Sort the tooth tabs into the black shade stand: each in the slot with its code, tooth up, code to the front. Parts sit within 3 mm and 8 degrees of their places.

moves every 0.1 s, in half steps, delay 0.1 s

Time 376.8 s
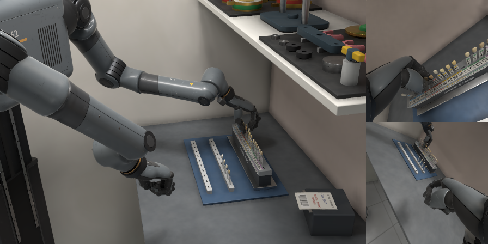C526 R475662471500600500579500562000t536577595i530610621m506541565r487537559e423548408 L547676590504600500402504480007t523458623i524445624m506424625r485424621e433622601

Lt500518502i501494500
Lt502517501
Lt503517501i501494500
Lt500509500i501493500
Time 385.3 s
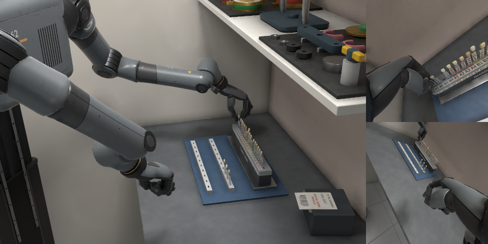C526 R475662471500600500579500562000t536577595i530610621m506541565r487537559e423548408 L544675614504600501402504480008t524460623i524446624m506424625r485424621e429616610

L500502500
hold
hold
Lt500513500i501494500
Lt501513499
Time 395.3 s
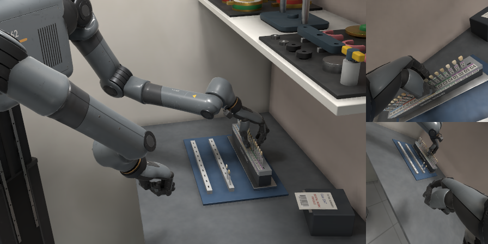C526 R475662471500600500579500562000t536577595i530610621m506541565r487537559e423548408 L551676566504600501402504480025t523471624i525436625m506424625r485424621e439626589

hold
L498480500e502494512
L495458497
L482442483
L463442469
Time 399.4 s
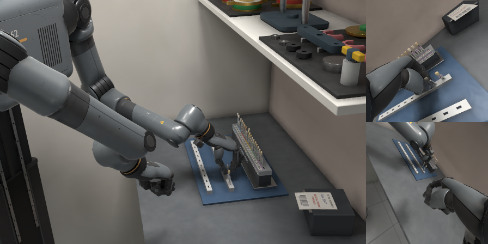C526 R475662471500600500579500562000t536577595i530610621m506541565r487537559e423548408 L527688545504600501402504480008t524460623i524446623m506424625r485424621e424631584

L498432500
L499414504e505496515
L500412522e507492525
L503424544
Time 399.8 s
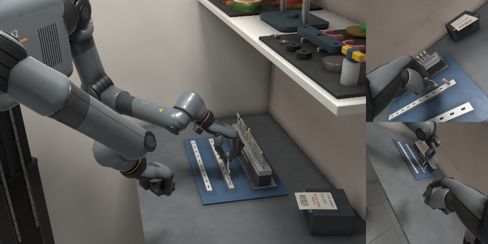C526 R475662471500600500579500562000t536577595i530610621m506541565r487537559e423548408 L527675545504600501402504480008t524460623i524446623m506424625r485424621e424630586

L506454570
L510480592
L510494602
L510500602
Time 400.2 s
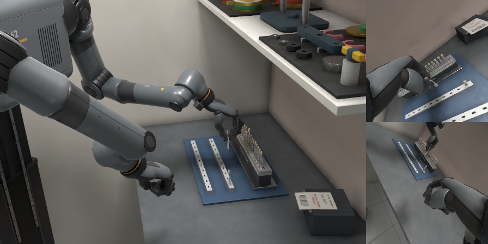C526 R475662471500600500579500562000t536577595i530610621m506541565r487537559e423548408 L529664559504600501402504480008t524460623i524446623m506424625r485424621e422628594

L508502602
L508500600e487474545
L507500598502500500500
L512500600
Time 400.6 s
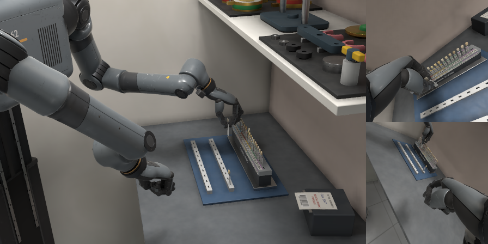C526 R475662471500600500579500562000t536577595i530610621m506541565r487537559e423548408 L531664582504600500402504480008t524460623i524446623m506424625r485424621e419623603

L521500596
L531500582
L542500555
L548502527
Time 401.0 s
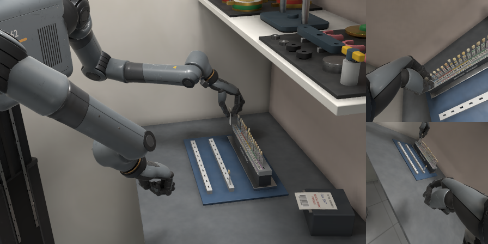C526 R475662471500600500579500562000t536577595i530610621m506541565r487537559e423548408 L535664602504600501402504481008t524460623i524446623m506424625r485424621e421618610

L545512511
L533524504
L516524501
L504520501
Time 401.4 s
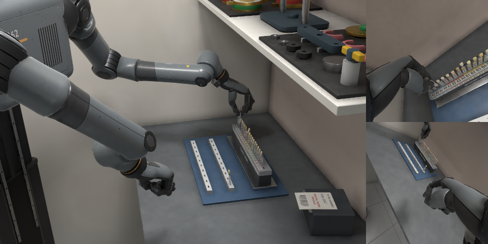C526 R475662471500600500579500562000t536577595i530610621m506541565r487537559e423548408 L545667606504600501402504481008t524460623i524446623m506424625r485424621e430617609

L498510500
hold
hold
hold
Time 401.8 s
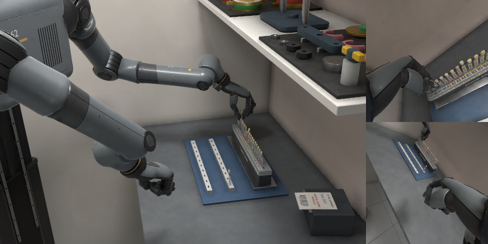C526 R475662471500600500579500562000t536577595i530610621m506541565r487537559e423548408 L545669606504600501402504481008t524460623i524446623m506424625r485424621e430618608

L500502500
L498504500
L498508500
L498510502
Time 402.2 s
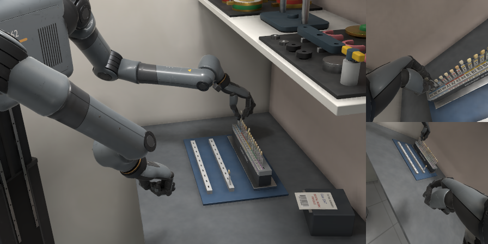C526 R475662471500600500579500562000t536577595i530610621m506541565r487537559e423548408 L545670606504600501402504480008t524460623i524446623m506424625r485424621e430618608

L500510500
L502510500
L500512500
L500512500
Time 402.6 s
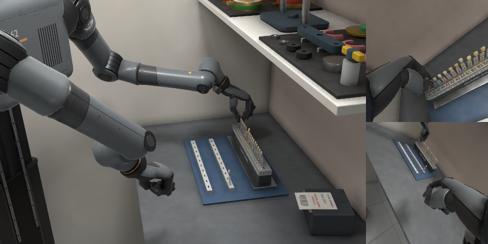C526 R475662471500600500579500562000t536577595i530610621m506541565r487537559e423548408 L545673606504600501402504480008t524460623i524446623m506424625r485424621e430618607

L500510500
L500510500
L500510500
L500508500
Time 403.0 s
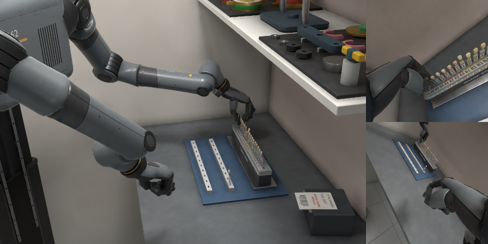C526 R475662471500600500579500562000t536577595i530610621m506541565r487537559e423548408 L545675606504600501402504481008t524460623i524446623m506424625r485424621e430619606

hold
L498502500
hold
hold
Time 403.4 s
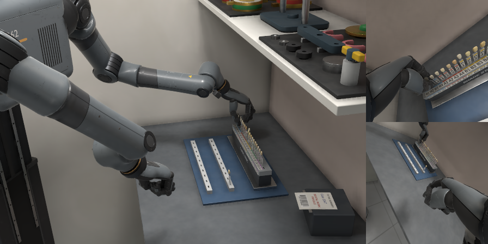C526 R475662471500600500579500562000t536577595i530610621m506541565r487537559e423548408 L545676606504600501402504481008t524460623i524446623m506424625r485424621e430619606

Lt500513501i501494501
Lt501513499i501494500
Lt501512499i501494500
Lt500508500i501494500
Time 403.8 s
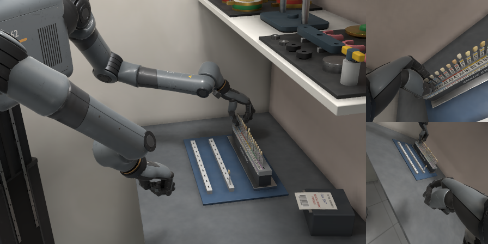C526 R475662471500600500579500562000t536577595i530610621m506541565r487537559e423548408 L545676606504600501402504480020t524469623i525442624m506424625r485424621e430619606

Lt499501501i500495501
Lt499498501
hold
hold
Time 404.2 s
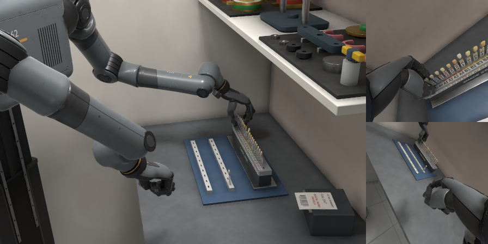C526 R475662471500600500579500562000t536577595i530610621m506541565r487537559e423548408 L545676606504600501402504480026t524473623i525436624m506424625r485424621e430619606

Lt500499501
hold
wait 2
L500482500
L499462496
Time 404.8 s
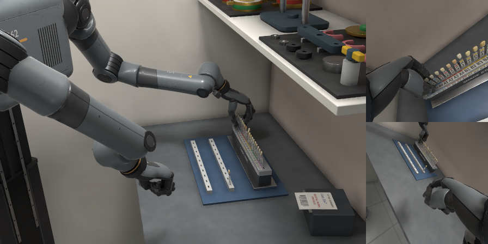C526 R475662471500600500579500562000t536577595i530610621m506541565r487537559e423548408 L545676606504600501402504480024t524471624i525436624m506424625r485424621e430619606

L495442487
L492434469
L486456440e492502502
L481486416
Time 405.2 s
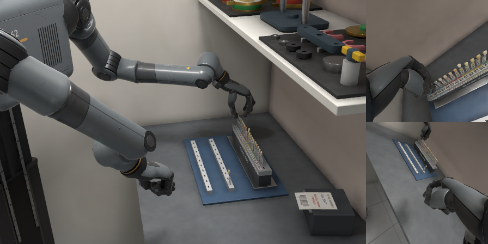C526 R475662471500600500579500562000t536577595i530610621m506541565r487537559e423548408 L544665603504600501402504480024t524471624i525436624m506424625r485424621e429618608

L479502404
L478506402
L477512405
L477516405
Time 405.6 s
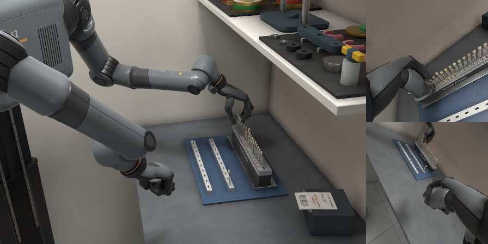C526 R475662471500600500579500562000t536577595i530610621m506541565r487537559e423548408 L540664583504600501402504480024t524471624i525436624m506424625r485424621e427622603

L479522404
L479528406
L480532408
L480530410
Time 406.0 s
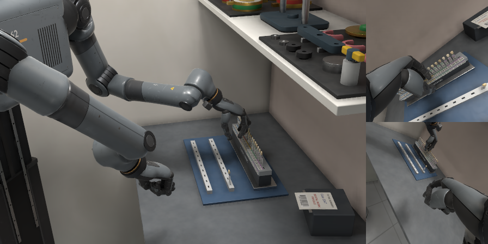C526 R475662471500600500579500562000t536577595i530610621m506541565r487537559e423548408 L535668563504600501402504480024t524471624i525436624m506424625r485424621e426627593

L478530411e500512461
L481528414
L485524434
L489516457
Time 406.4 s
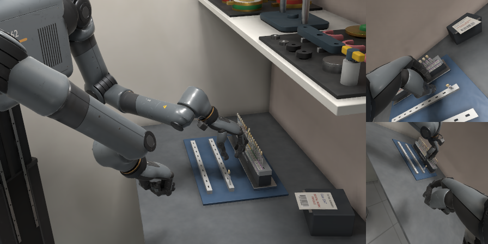C526 R475662471500600500579500562000t536577595i530610621m506541565r487537559e423548408 L530675543504600502402504480024t524471624i525436624m506424625r485424621e427630584

L494508479
hold
hold
hold
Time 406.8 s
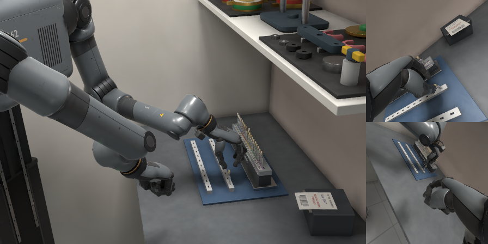C526 R475662471500600500579500562000t536577595i530610621m506541565r487537559e423548408 L529677537504600501402504480024t524471624i525436624m506424625r485424621e427631580

L500510500
L500524500
L500536500
L500542500
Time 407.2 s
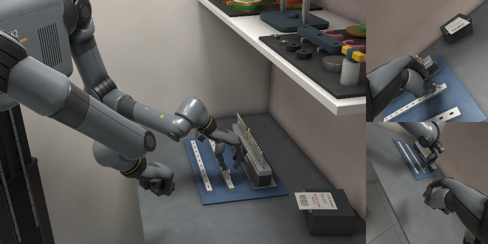C526 R475662471500600500579500562000t536577595i530610621m506541565r487537559e423548408 L529680537504600501402504481024t524471624i525436624m506424625r485424621e427631580

L500538500
L500530500
L500516500
hold
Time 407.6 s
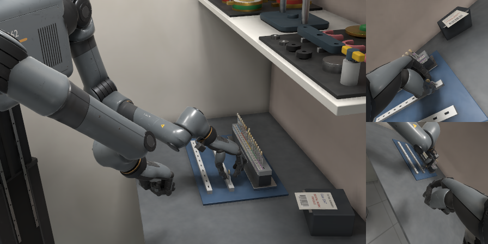C526 R475662471500600500579500562000t536577595i530610621m506541565r487537559e423548408 L528688537504600501402504481024t524471624i525436624m506424625r485424621e427632579

hold
Lt500490499i499506500
Lt500486498i499508499
Li499509499
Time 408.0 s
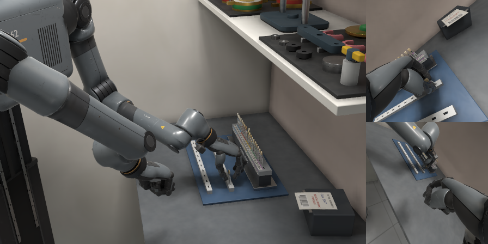C526 R475662471500600500579500562000t536577595i530610621m506541565r487537559e423548408 L529688537504600501402504481017t524466624i525439625m506424625r485424621e427632579

Li499509498
Lt500495499i499510497
Lt501493497i499513495
Lt501491496i499513494
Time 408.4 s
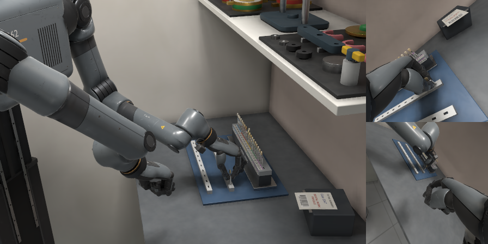C526 R475662471500600500579500562000t536577595i530610621m506541565r487537559e423548408 L529688537504600501402504481009t523460624i524446624m506424625r485424621e427632579

Li499513494
Lt502487495i499513494
Lt502484494i499513494
hold
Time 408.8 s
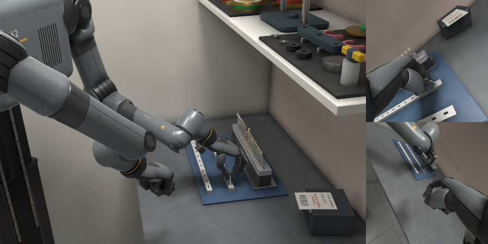C526 R475662471500600500579500562000t536577595i530610621m506541565r487537559e423548408 L529688537504600501402504481009t523461623i524447623m506424625r485424621e427632579

hold
L500482500
L500460500
L500432500e502498512
L502412500e509496513
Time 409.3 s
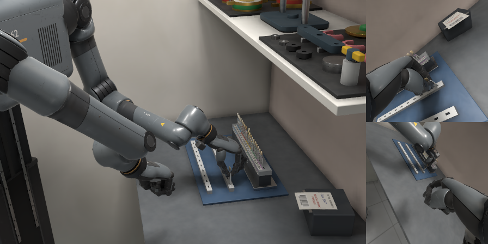C526 R475662471500600500579500562000t536577595i530610621m506541565r487537559e423548408 L529684537504600501402504481008t523460623i524447623m506424625r485424621e426632579

L520410500e525496503
L545422499500500500500e545494493
L571452500e564488485
L588484503
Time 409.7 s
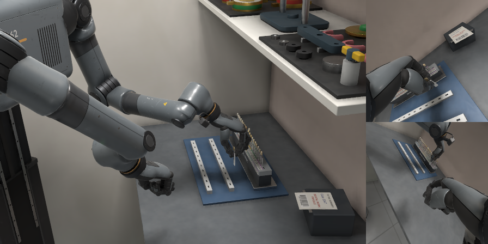C526 R475662471500600500579500562000t536577595i530610621m506541565r487537559e423548408 L533666537505600501402505481008t523460623i524447623m506424625r485424621e432631580

L583500506
L567504507
L548512507
L532522506
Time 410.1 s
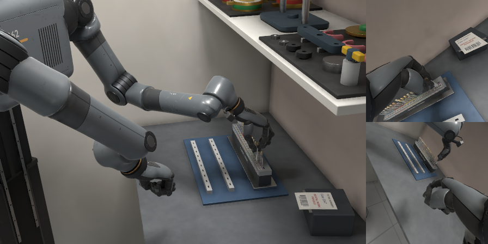C526 R475662471500600500579500562000t536577595i530610621m506541565r487537559e423548408 L551664538504600501402504481008t523460623i524447623m506424625r485424621e446627576

L515524503
L504520501
L500512498
hold
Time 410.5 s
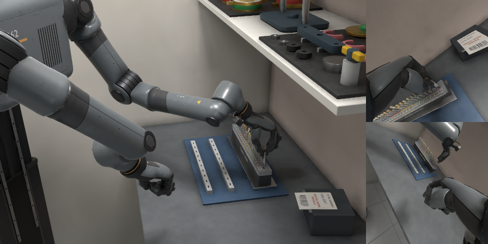C526 R475662471500600500579500562000t536577595i530610621m506541565r487537559e423548408 L555669539504600501402504481008t523460623i524447623m506424625r485424621e449626574

hold
hold
L498502502
L498506502
L500510502
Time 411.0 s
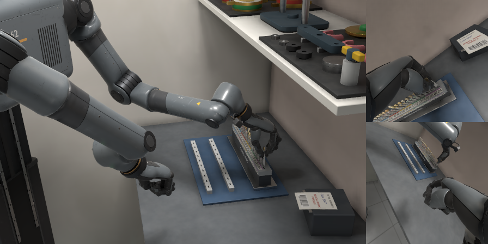C526 R475662471500600500579500562000t536577595i530610621m506541565r487537559e423548408 L555670538504600501402504481008t523460623i524447623m506424625r485424621e448626574

L500512500
L500510500
L500510500
L498510500
